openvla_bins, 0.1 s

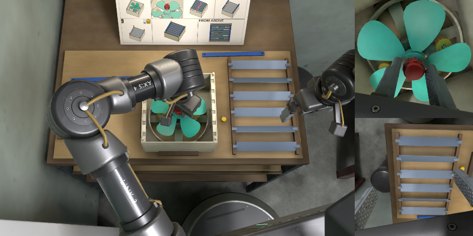R 317 -16 840, -1 31 95, -97 24 -9, 110. L 4 -26 994, -2 31 95, -81 -57 17, 36. Base. Camera 1045, 1 -31 -95

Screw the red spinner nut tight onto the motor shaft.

128 128 128 128 128 128 255 128 128 128 128 128 128 0 128 128 128
